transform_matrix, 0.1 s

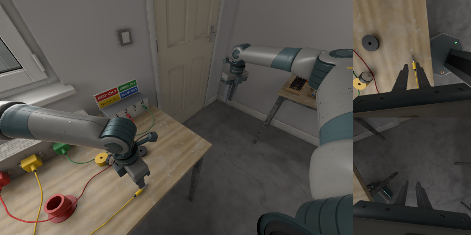R 675 -540 106, 1 0 -100, 0 -100 0, 24. L 394 22 66, 0 0 -100, -91 -42 0, 24. Base. Camera 134 -31 592, 69 -25 -68, -34 -94 0
right matrix: 1.000 0.000 0.005 0.675 0.000 -1.000 0.001 -0.540 0.005 -0.001 -1.000 0.106; gripper: 0.024
left matrix: 0.423 -0.906 0.001 0.394 -0.906 -0.423 -0.003 0.022 0.003 0.000 -1.000 0.066; gripper: 0.024
base: 0.000 0.000 0.000

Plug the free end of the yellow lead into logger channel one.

left matrix: 0.423 -0.906 0.001 0.384 -0.906 -0.423 -0.003 0.032 0.003 0.001 -1.000 0.042
